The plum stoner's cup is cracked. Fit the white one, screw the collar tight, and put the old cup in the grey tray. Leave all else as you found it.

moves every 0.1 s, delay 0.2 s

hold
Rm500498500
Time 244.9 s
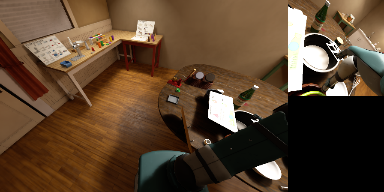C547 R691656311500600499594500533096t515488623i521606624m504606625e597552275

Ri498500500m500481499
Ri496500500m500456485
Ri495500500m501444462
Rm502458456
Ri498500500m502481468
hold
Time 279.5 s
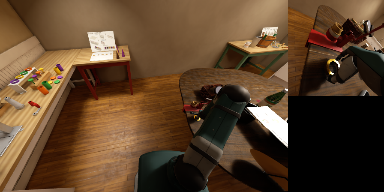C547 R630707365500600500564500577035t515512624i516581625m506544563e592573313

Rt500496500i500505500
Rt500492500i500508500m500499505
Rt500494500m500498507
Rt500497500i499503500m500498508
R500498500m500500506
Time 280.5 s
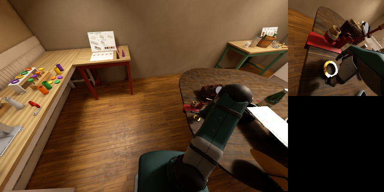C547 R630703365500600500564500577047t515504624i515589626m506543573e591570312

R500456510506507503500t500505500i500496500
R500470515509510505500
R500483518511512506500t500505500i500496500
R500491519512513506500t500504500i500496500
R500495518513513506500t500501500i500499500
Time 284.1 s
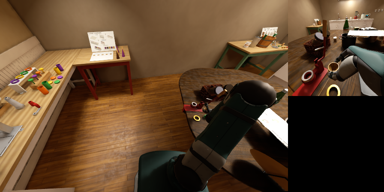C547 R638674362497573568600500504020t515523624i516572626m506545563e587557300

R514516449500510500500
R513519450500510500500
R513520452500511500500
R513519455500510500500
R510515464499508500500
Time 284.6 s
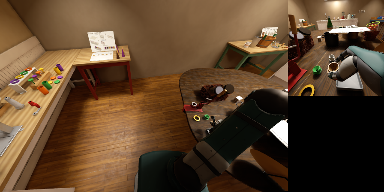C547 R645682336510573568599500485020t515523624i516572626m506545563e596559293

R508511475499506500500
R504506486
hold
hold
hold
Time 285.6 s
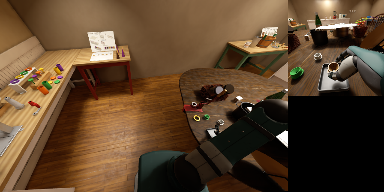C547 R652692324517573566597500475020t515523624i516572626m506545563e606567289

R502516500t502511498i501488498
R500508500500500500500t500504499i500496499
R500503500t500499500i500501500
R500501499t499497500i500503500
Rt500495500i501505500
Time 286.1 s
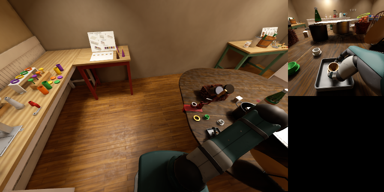C547 R654702325517573566597500475021t515522624i515572626m506545563e612578292

Rt500490500i500510500m500499505
Rt501492500i500507500m500498507
Rm500498508
R500498500t500499500m500500506
R500490500m500501504
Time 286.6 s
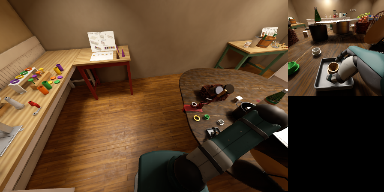C547 R654702325517573566597500475034t515513624i515582626m506543568e612578292

R501480501i500499500m500501503
R506469507500499500500
R512465515
R523477526500498500500
R532493536500497500500
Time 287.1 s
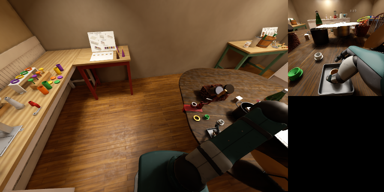C547 R655694326517573566597500475035t515512624i515581626m506543574e608571291

R536502540500497500500
R534503538500497499500
R526502529500498499500
R519502519500499500500
R510501509
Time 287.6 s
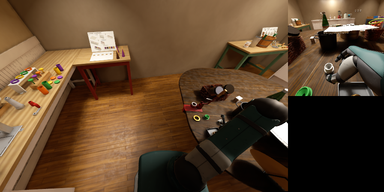C547 R672689345513573567598500481035t515512624i515581626m506543574e607572294

R503500503
hold
hold
R505508503
R510516506
R512523507
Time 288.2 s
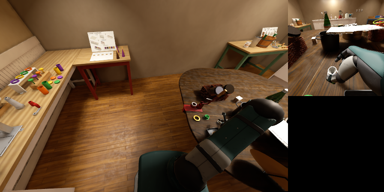C547 R676690349512573567598500482035t515512624i515581626m506543574e608574296

R511525506t500506500i499494500
R507523504t500512500i499488500
R503518501i500489500
R501510499t501503499i501496499
Rt500506499i501493498m500500498
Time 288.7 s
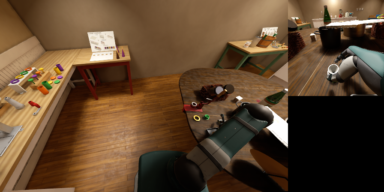C547 R680700352512573567598500482031t515515624i515578626m506543574e612586299

R500502499t501512498i502487497m500500497
R500501500t500515497i501486497m500500497
Rt500516497i501485497m500500497
Rm500500497
R500499500i502485497m500500497
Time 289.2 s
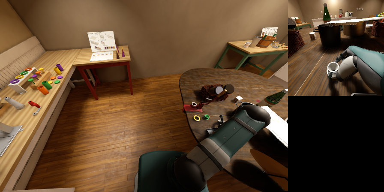C547 R681704352512573568598500482021t516521624i516570625m507544571e613588299

R500490500m500500497
R499479500
R497464502500499500500m500500497
R493454506
R482456515500496500500m500500497
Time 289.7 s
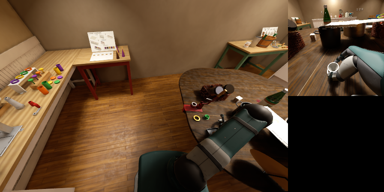C547 R681699352512573568598500482020t515521624i515570625m507544567e612584299

R471464525500493500500
R465472531500492500500
R462477534500491500500m500501499
R459482535500491500500
R458486536500490500500
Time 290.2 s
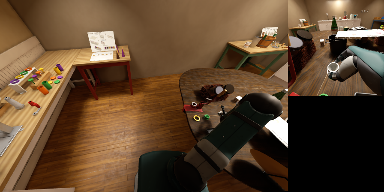C547 R670679361507573568600500490020t515521624i515570625m507544564e601567298

R457492537500490500500
R457497538500490500500
R457503537500490501500
R458507537500490501500
R462512533501491500500
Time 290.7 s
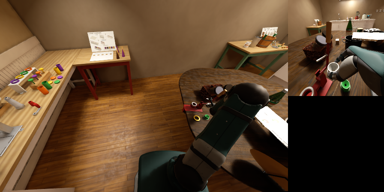C547 R648673380495573568600499508021t515521624i515570625m507545563e590562305

R468516527501493500500
R480519516500496500500
R491518507500498500500
R498512502
Rt502516496
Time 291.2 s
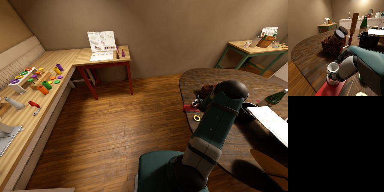C547 R631678394485573567598500522021t515521624i515570625m507545563e585568314

hold
hold
R500503501
R500506501
R500508501
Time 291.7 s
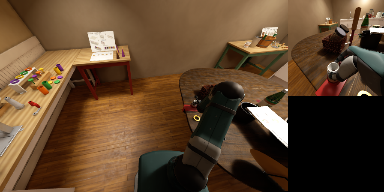C547 R630683395485573567597500523021t516522624i515571625m507545563e586570316

R500507501
R500506500
R500505500t500511498i501489498
R500504500t500504499i500496499
Rt500499500i500501500
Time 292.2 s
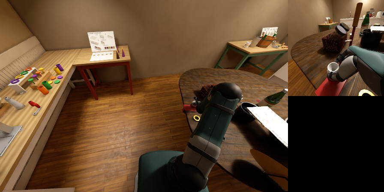C547 R629686396484573567597500523021t516522624i515571625m507545563e586573317

R500501500t500497500i500503500
Rt500495500i500505500
Rt500491500i501510500m500499505
Ri500508500m500498507
Rt499496500m500499509
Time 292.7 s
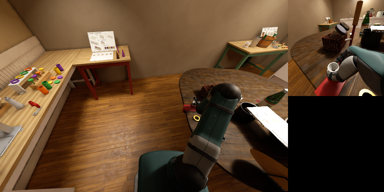C547 R630687396485573567597500523026t516518624i515574625m507545563e587574318

R500498500i500501500
R500489500m500501504
R500479498499500500500t500494500i500506500
R499473491496497497500t500492500i500508500
R498475484492495495500
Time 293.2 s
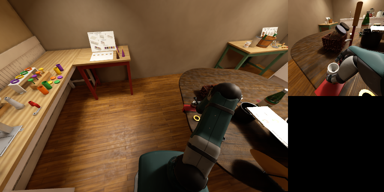C547 R629686396484573567597500523035t515512624i515582626m507543573e586572317

R498486479489493493500
R497497476486491493500
R497503475485490493500m500500501
R497503474486489493500
R497503474486489493500
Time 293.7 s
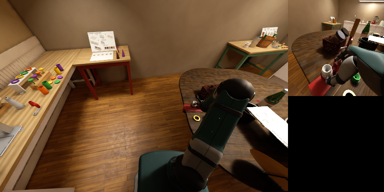C547 R629677386486584553594495533047t515504624i515589626m507544574e583561309

R497504474486489493500
R497504474486489494500
R497505474486488494500
R497508476487488494500
R498514479488487494500
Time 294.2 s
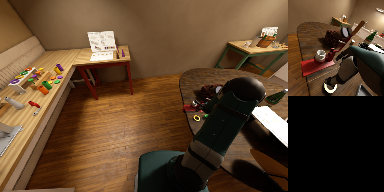C547 R627679371489596527585495553048t515504624i515589626m507544574e582556303

R498523485489487494500
R498529491490487494500
R499527496493489495500
R499521499496493497500
R500511500
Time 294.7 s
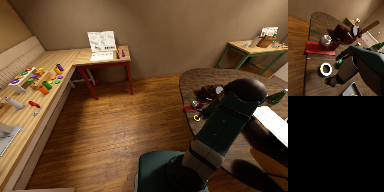C547 R626689361497600504569499572048t515504624i515589626m507544574e585558304

R500503500500499499500
hold
R500500500500500500500
R501501502
R504507506
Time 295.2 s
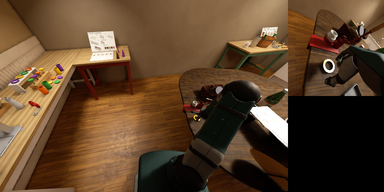C547 R626695360500600500564500577048t515504624i515589626m507544574e587562307

R506513510
R508520512
R508523510
R504520506
R501515502t500508500i500494500
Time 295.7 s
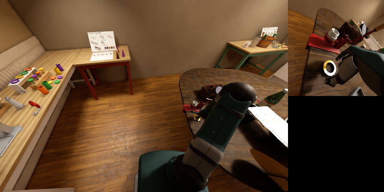C547 R628700364500600500564500577048t515504624i515589626m507544574e589568311

R500508500t500503500i500498500
R500503500t500509500i500492500m500500498
R500501500t500505500i500496500m499500500
R500501500i500496500
Rt500501500m500500501
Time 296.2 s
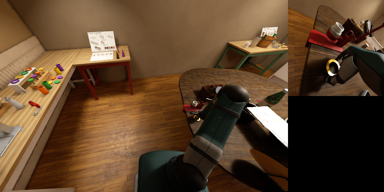C547 R630707365500600500564500577041t515509624i515585626m507544574e592574314

Rt501508500i501491500m500500498
Rt501515499i501484499m500500497
Rt501519498i501482498m500500497
R500498500m500500497
R500491500t501520497i502481497m500500497
R500480500m500500497
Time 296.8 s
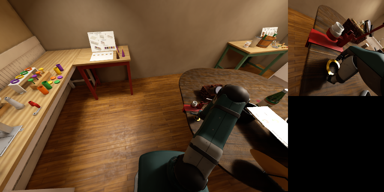C547 R630707365500600500564500577035t515512624i515581626m506544572e592574314

R499467500m500500497
R499457501
R500453505500499500500m500500497
R500454512500498500500
R499462525499497500500m500500497
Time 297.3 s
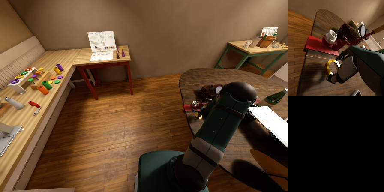C547 R630694365500600501564500577034t515513624i515581626m506544567e587564308

R499473538499495500500
R499485546500495500500
R498493548500495500500m500501499
R498500545500495500500
R498505538500496500500
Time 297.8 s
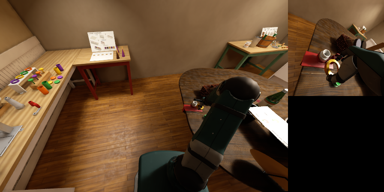C547 R630677381500600500558500581034t515513624i515581626m506544564e581558307

R498511524501498500500
R499514509
R499509501
R500503500
hold
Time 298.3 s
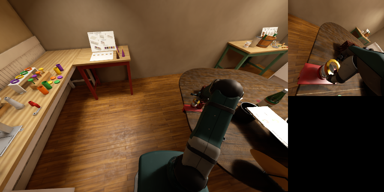C547 R629680396500600500554500584035t515513624i515581626m506545563e582568316

hold
R500504500
R500508500
R500510501
R500509500
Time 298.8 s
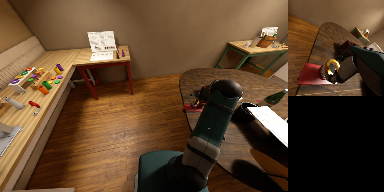C547 R629682397500600500554500584035t515513624i515581626m506545563e583569316

R500508500
R500508499
R499508499
R499508499
hold
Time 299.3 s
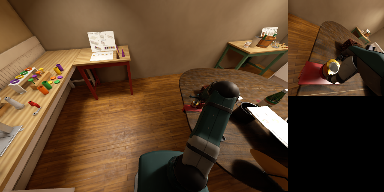C547 R629687397500600500554500584035t515513624i515581626m506545563e584572318

hold
hold
R500502498t502514498i501485498
R500503496t500505500i500495500
R501502491t500499500i500501500
R501502487499501500500t499496500i500502500
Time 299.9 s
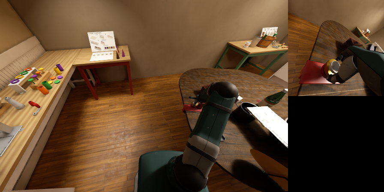C547 R629689396500600500554500584035t515513624i516581626m506545563e584573319

R501502483500502500500t499493500i500502500
R499501481t500491500i500502500m500499505
R498501480499502501500m500498507
R496501481i500492501m500498508
R493501483i501488502m500500506
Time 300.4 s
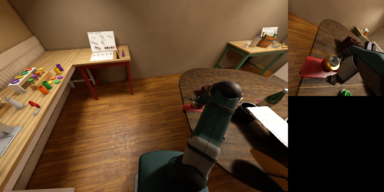C547 R629689390501600501555499583047t515508624i515597624m506544564e584570316

R490501485i503486502m500501504
R486501488i505484502
R483502492i506485502
R481502498499497500500i506491501m500500501
R481502502499496500500i505498501
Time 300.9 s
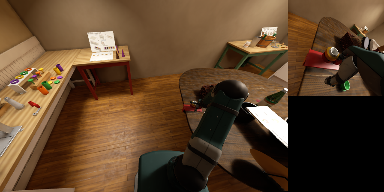C547 R627689382500600501557500582047t515504624i512590625m506544573e584566313

R484502505499496500500i503503501
R486502508499497500500i502506501
R488501511500497500500i501509500
R491501514500497500500i500510500
R496501516i500512499
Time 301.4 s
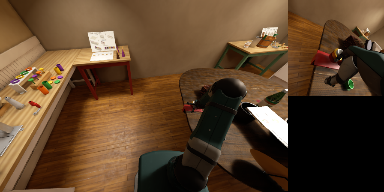C547 R619690382500600500553500584042t515504624i517579626m506544574e581564314

R501501517500499500500i499513499
R506501517500499500500i499515498
R511501514i498516498
R515500510500502500500i496513498
R517500506i495508498
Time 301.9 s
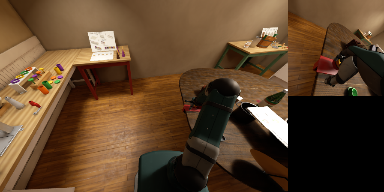C547 R617690389500600500550500587045t515504624i520585626m506544574e580567317

R518500502500503500500i494502499
R517500498500503500500i495497500
R515499494500503500500i495493501
R514500491500504500500i495490501
R511500487i496487502
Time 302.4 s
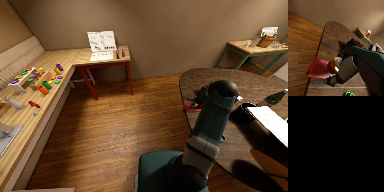C547 R624690393500600500552500586053t515504624i517602623m506544574e582570318

R507500484500503500500i498485502
R503500483i501483503
R498500483500502500500i503482503
R492500484i503481502
R487501487i504482502
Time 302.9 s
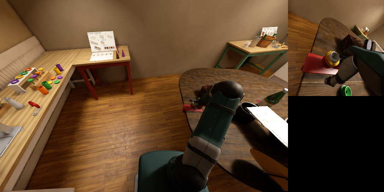C547 R629690387500600500556500583052t515504624i511599623m506544574e584569315

R483501492499498500500i504485501
R482501496499497500500i504494500
R483501500500497500500i503500500
R484501502500497500500i502504500
R486501506499497500500i502507501
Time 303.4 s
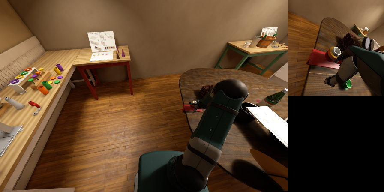C547 R624690381500600500556500583042t515504624i515578625m506544574e583565313

R488501510499497500500i501509500
R491501513500497500500i501511500
R494501515500497500500i500512500
R499501516i499514499
R504501517i498516499
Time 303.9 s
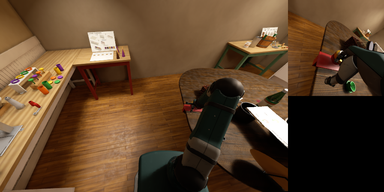C547 R618690384500600500552500585042t515504624i517579626m506544574e580565315

R509501516i498517498
R514501513i496518498
R518501508500502500500i495513497
R519500503500503500500i494506498
R518499499500503500500i496499500
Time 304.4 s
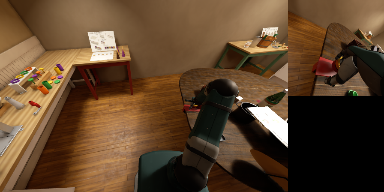C547 R619691392500600500550500587050t515504624i519594625m506544574e580569318

R516499496500503500500i496494501
R514500492501503500500i497491502
R512500489501504500500i498488502
R509500486i499486502
R505501483499502500500i500484502
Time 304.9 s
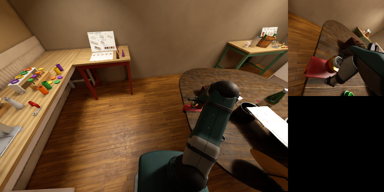C547 R626691392500600500553500585054t515504624i514602623m506544574e583571317

R500501482499502500500i502483502
R495500484i504482502
R494500490500500500500i504482502
R494501498i504484501
R496500502i504491501
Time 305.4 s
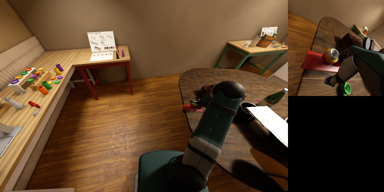C547 R629691385500600500557500582050t515504624i511594624m506544574e584568315

Ri504495501
Ri505498501
R496501502i505500501
Ri505502501
Ri505503500
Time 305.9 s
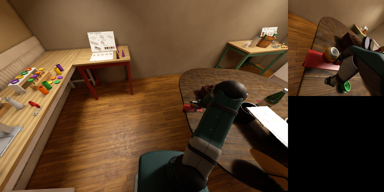C547 R628691383500600501558499582044t515504624i513582626m506544574e585568314

Ri505504500
R491501500i505505500
R486501496i505506500
R482501497499497500500i505506500
R481501500499496500500i506506500
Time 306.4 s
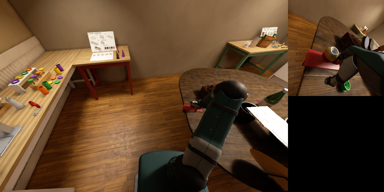C547 R628691382500600501558499582045t515504624i514585625m506544574e584567314

R481501505499496500500i506508500
R481501509500496500500i505510500
R484502512500496500500i503512500
R488502515499496500500i503514499
R493502517499497500500i500514499
